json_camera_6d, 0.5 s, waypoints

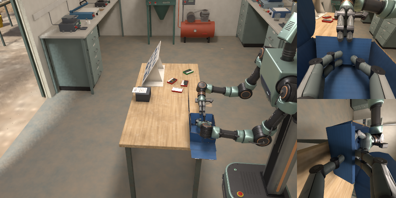R 375 111 1757, -10 84 -53, -8 -54 -84, 20, tips 0 -14 144, 12 24 147, -12 24 147. L 375 154 1717, 13 -16 98, 99 4 -13, 19, tips 0 19 145, 12 -17 146, -12 -17 146. Base. Camera 1955, -4 -83 -56
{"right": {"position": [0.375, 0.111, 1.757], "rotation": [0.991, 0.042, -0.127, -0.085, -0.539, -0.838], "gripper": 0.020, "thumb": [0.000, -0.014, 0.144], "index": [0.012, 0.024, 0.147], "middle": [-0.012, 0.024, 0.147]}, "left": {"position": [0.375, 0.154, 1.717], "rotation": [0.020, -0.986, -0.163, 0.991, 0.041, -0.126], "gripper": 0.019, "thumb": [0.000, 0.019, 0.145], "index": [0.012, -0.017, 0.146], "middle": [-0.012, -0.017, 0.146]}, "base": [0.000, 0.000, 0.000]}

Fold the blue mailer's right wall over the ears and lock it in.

{"right": {"position": [0.376, 0.108, 1.755], "rotation": [0.991, 0.042, -0.127, -0.078, -0.582, -0.809], "gripper": 0.008, "thumb": [0.000, -0.015, 0.144], "index": [0.012, 0.019, 0.146], "middle": [-0.012, 0.018, 0.146]}, "left": {"position": [0.376, 0.158, 1.734], "rotation": [0.019, -0.987, -0.161, 0.991, 0.040, -0.127], "gripper": 0.020, "thumb": [0.000, 0.019, 0.145], "index": [0.012, -0.018, 0.146], "middle": [-0.012, -0.019, 0.147]}, "base": [0.000, 0.000, 0.000]}
